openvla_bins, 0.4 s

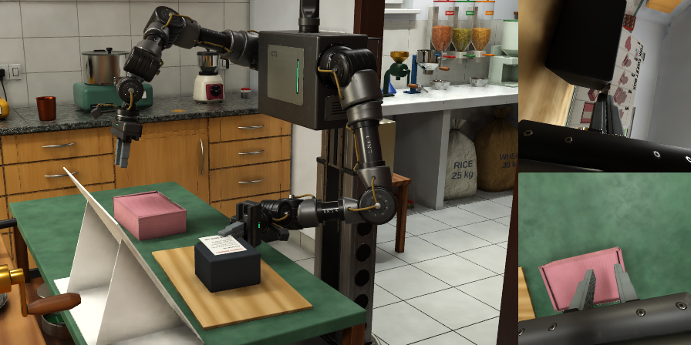R -393 -30 1809, -15 97 17, -50 -22 84, 30. L -83 150 1509, -59 20 -78, 1 -97 -25, 0. Base. Camera 618, 0 -97 -26

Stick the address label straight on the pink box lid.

128 128 128 128 128 128 69 128 108 123 128 128 128 0 128 128 128
